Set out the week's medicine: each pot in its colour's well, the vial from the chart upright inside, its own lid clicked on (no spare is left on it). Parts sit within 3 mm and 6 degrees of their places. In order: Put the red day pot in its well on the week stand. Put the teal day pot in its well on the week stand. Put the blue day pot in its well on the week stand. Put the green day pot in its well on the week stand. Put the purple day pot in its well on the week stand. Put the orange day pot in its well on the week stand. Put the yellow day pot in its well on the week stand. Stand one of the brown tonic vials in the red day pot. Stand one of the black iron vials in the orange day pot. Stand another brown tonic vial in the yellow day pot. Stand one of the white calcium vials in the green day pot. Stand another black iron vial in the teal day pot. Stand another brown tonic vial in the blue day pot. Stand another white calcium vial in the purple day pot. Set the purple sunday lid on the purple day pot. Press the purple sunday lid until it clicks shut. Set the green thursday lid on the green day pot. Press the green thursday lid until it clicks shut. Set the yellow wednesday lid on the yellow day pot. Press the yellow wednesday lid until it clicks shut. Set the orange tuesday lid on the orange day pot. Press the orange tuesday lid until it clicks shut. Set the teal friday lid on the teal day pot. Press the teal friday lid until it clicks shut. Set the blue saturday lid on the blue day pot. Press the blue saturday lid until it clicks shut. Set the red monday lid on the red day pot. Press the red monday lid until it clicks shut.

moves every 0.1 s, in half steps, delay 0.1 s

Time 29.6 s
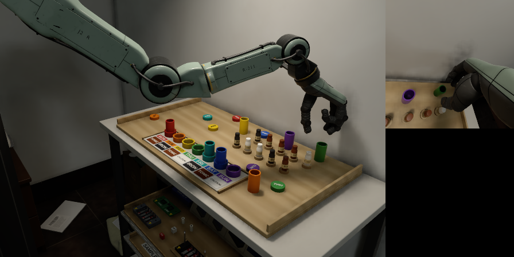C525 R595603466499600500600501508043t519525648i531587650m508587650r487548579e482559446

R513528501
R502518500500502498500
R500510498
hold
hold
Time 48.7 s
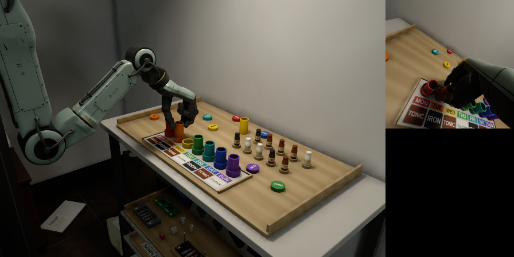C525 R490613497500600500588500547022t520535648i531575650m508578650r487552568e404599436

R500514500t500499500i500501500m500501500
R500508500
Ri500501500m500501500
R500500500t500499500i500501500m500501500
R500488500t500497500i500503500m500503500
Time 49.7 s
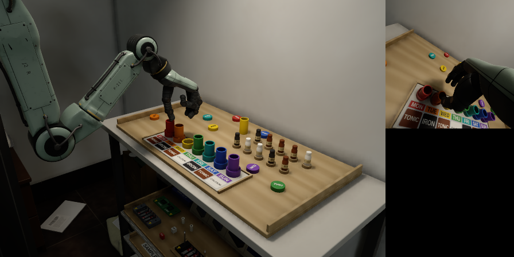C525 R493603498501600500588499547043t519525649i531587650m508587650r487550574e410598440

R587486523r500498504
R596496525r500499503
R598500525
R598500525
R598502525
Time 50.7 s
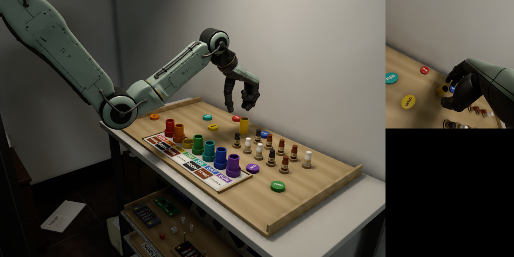C525 R541604512499600499588501547043t519525649i531587650m508587650r487548580e449584459

R520528506
R509520502
R502514500
R500508500
hold
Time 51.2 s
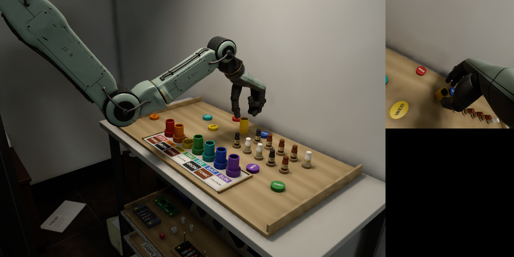C525 R548610513500600500588500547043t519525649i531587650m508587650r487548580e451583459

hold
hold
R498510500t500504500i500494499m500497500
R498520500t500505500i500493499m500495500
R498526500t500505500m500495500
R500526500t500504500i500496500m500495500
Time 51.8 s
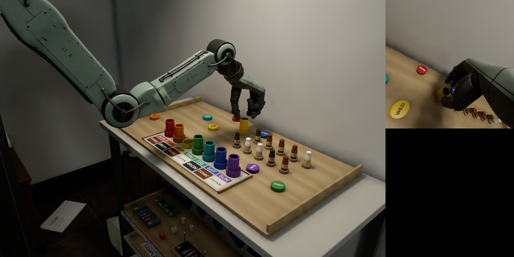C525 R547611514500600500588500547038t519527649i531584650m508585650r487548580e450583459

R500520498t500504500i500496500m500495500
R500510500t500504500i500496500m500495500
R500504500t500504500i500496500m500495500
R500500500t500499500i499501500m500498500
R498488498t501506499i499499500m500498499r500500499
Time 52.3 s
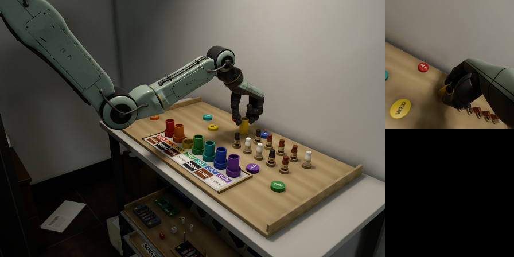C525 R547616514500600500588500547025t519533649i531577650m508577650r487548580e449584458

R490472494t501512497i499496499m500496498r500500496
R463462480t501514496i499494498m500495497
R434462464t500509497i499495498m500496498r500500496
R416472454t500510497i499493498m500494498r500500497
R406482450t500512497m500493498r500500497
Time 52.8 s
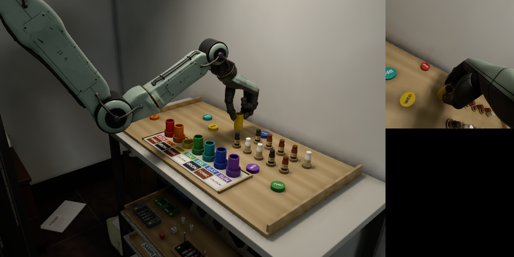C525 R539609509500600500588500547023t520535648i530577650m508577649r487548576e444587456

R402494449t501514497i499492499r500500497
R403500450t501515497m499493498r500501497
R404502450r500501497
R406504450i499492497r500501497
R418506457
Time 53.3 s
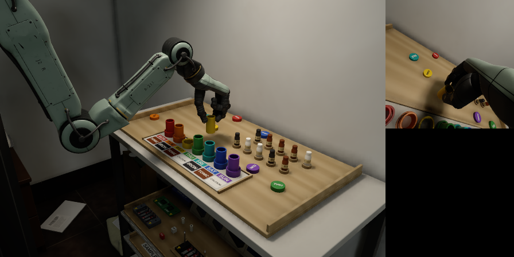C525 R516607496501600501588499547022t520535648i531577650m508576650r487549571e423596445

R437506467t500514496r500501498
R460506478
R478506486i499493498r499502499
R488506494
R493506497
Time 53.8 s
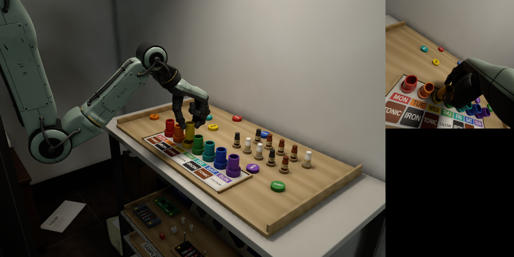C525 R499608487501600500588499547022t520535649i531576650m507576650r487551568e409598438

hold
R500500500
hold
hold
R500504500
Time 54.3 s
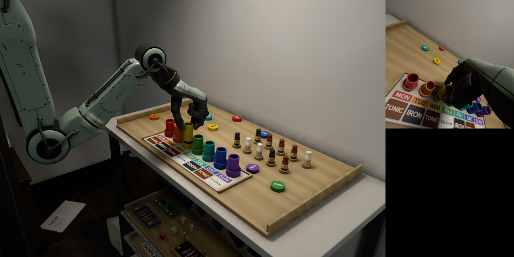C525 R498609486500600500588500547022t519535649i531576650m507576650r486552567e408599437

R500508500
R500514500
R500518500
R498512500
hold
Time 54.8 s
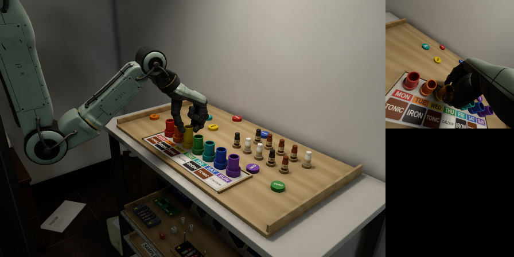C525 R498611486500600500588500547022t519535649i531576650m507576650r486552567e407599437

hold
hold
R502508500t500511497i499495499m500495498
R502514500t500504499i500498499m500498499
R500514500t500499500i500500499m500501500
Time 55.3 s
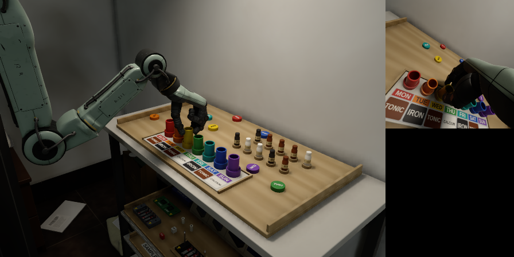C525 R498614486500600500588500547022t519535649i531576650m507576650r486552567e406599436

R498510500i500501500
Rm500501500
R500500500t500499500i500501500m500501500
R500488500t500497500i500503500m500503500
R502472500t500493500i500507500m500507500r500498503
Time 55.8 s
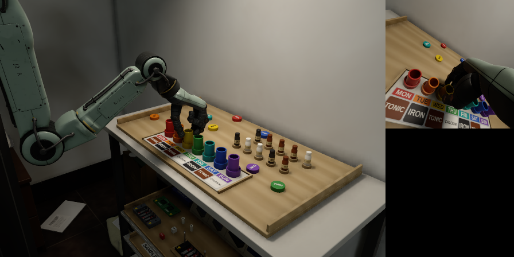C525 R498615486500600500588500547027t519532649i531578650m507578650r486552567e405599436

R510460500t500495500r501497507
R518458500r501497508
R526474498m501501500r500499507
R531490499r500500505
R520498499
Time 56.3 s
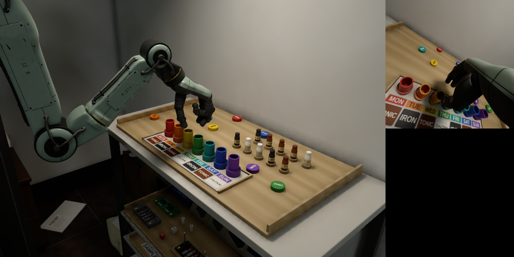C525 R503606486500600500588500547039t519527649i531585650m508585650r486549577e412598439

Rr500500502
hold
R500500500
hold
Rt500496501i499506502m499495497
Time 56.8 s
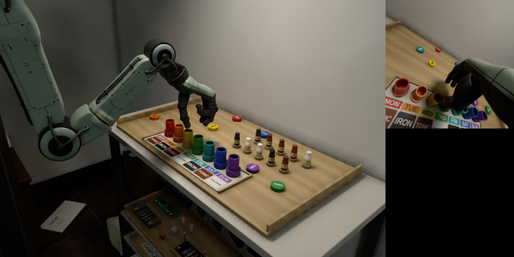C525 R504606486500600500588500547039t519527649i531585650m508585650r486549579e415598440

Rt500484502i496519503m498480484
Rt501474502i493529501m499472465
Rt501471499i494530497m501476450
Rt500476496i493520495
Ri495509497m501497482
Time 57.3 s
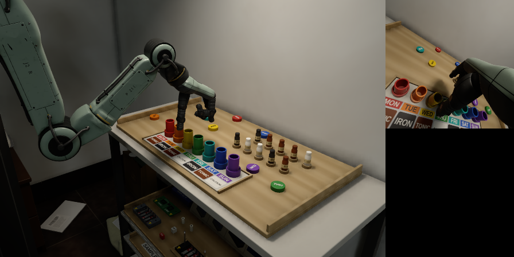C525 R504606486500600500588500547065t520500651i525616651m507554611r486549579e415598440

Rm500499493
Rm500501495
hold
Rt500506501i500494501
R504500499501500496500t500510501i500490501
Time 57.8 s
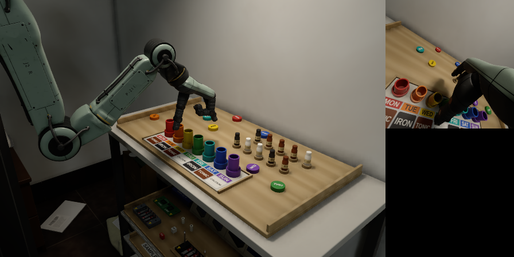C525 R504606486500600500588500547082t519487647i520624649m508553589r486549579e415598440

R512500497503500493500t500512501i500489501
R524502499505500493500t500511500i500490500
R536502498503500495500t500510500i500490500
R551502497t500510500i500490500
R563502498t500509497i499490494
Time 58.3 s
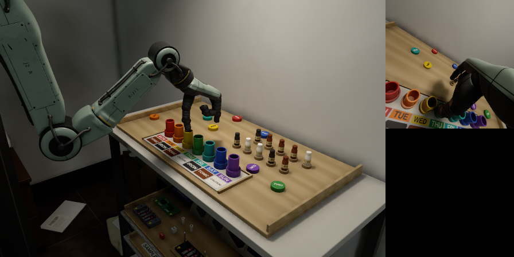C525 R511607486504600502588495547055t519505649i520606650m508553589r486549579e416598440

R567504497t500510490i500490488
R567504497t502511484i502491484
R567502497i503492487
R567502497t502506490i502491493
R567502497t501507495i501491498
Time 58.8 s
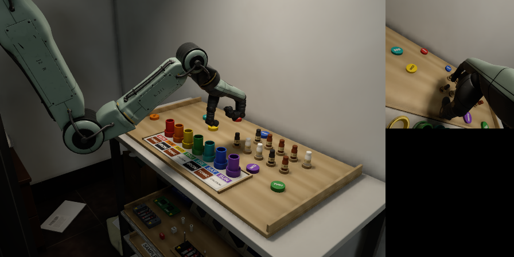C525 R530608485504600502588495547031t522521633i522589631m508553589r486549579e430594443

R567502497t500509497i500495500
R567504497t500509499i501495500
R567504497i501495500
R567506497t500501500
R567508497t500501500
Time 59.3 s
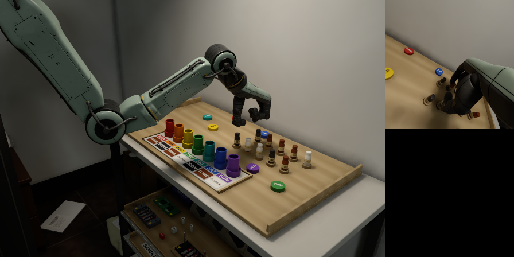C525 R549609485504600502588496547014t522533629i523579631m508553589r486549579e445589446

R559512497t500501500
R551514499t500499500
R539516499t500502499i500497499m500500499r500500499
R526514498t500501500i500499500m500499500r500500501
R514514499t500503499i500498499m500500499r500500499
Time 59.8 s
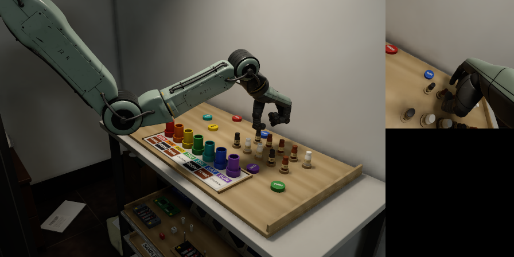C525 R563613485504600502588496547011t522534628i524576630m508553589r486549579e456583447

R508510500t500501500i500502500m500500501r500500501
R504508499
R502506500
R500506500
hold
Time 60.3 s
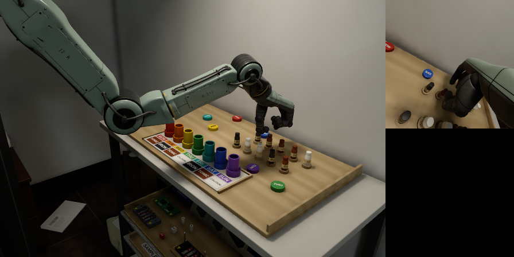C525 R565615484505600502588495547011t522535628i524578630m508552590r486549580e457582447

hold
R500500500
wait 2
R500510500t500501500i500499500
R500520500t500505500i500495500
R500520500
R500512500i500495500
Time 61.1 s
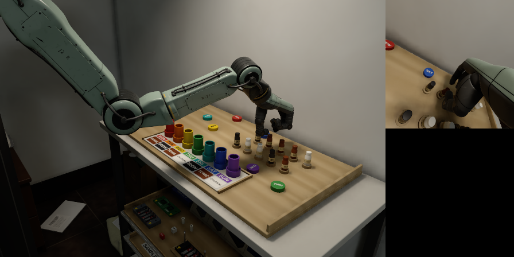C525 R565618485504600502588495547008t522537628i524576630m508552590r486549580e456582447

Ri501495500
Ri501495500
Rt500501500i501495500
Rt500503500i500495500
Rt500500499i500499500
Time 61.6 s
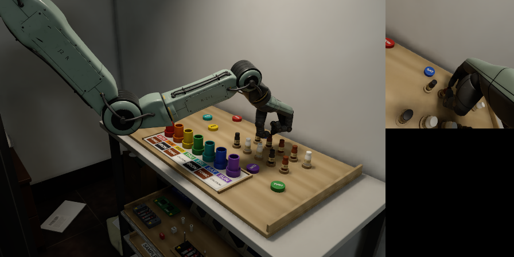C525 R565619485505600502588495547001t522540628i525568631m508552590r486549580e456583447

R500500500t500503498i500498498m500500498r500500498
R500498500t501506497i501495496m500499496r500500496
R500494500
R500482500t501507497i501494497m500500496r500500496
R498466500m500500496r500500497
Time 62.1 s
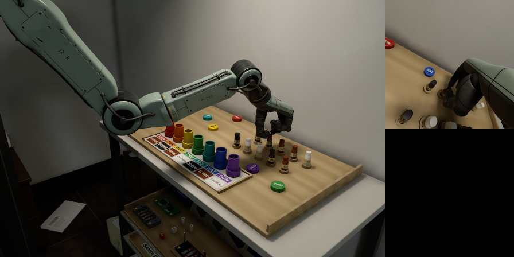C525 R565619485505600502588495547001t522540628i525568630m508552587r486549577e456583447

R486442503t501505498i501495498m500500496r500500497
R471426509t500504499i500497499m500500496r500501497
R446428514i501497499m500500497r500501497
R421442522i501496498m500501497r500501497
R406460528t501505498r500501497
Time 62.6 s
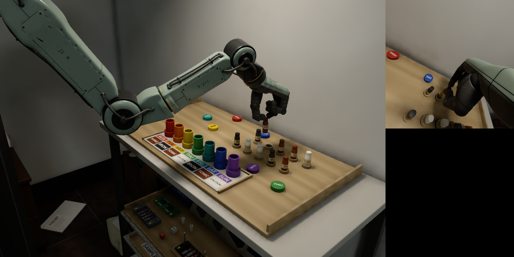C525 R558603486505600502588494546001t522540629i524568631m508552580r486550572e454583448

R400476529t501506497i501495497m500501498
R398488529i501494497m500501498r500501498
R398496531t501507497m500501498
R396498532r500501499
R396500530
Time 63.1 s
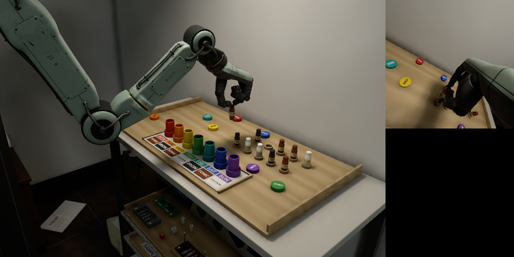C525 R531597493506600502588494546001t522541629i525568631m508554577r486551568e438591449

R396502530
R396504530
R398504529
R402504529
R415506524
